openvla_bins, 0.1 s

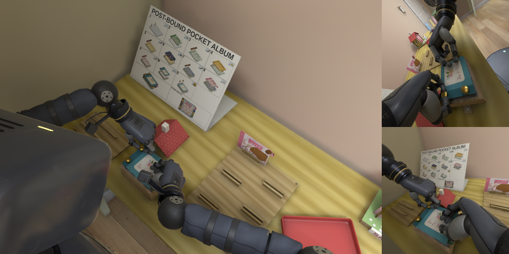R -109 132 905, -60 10 79, 54 -68 50, 8, tips 15 35 124, 23 58 126, 6 58 125, -10 40 66, -21 39 60. L -150 72 975, -2 60 80, -91 -34 23, 4, tips 17 -33 106, 19 -60 108, 6 -43 64, -10 -41 57, -21 -40 52. Base. Camera 896, 2 -60 -80

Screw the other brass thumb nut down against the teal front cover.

128 128 128 128 128 128 24 128 128 128 128 128 128 128 128 128 128 128 128 128 128 128 128 128 128 127 153 160 0 128 127 127 128 129 127 128 128 128 128 127 128 128 128 128 128 128 128
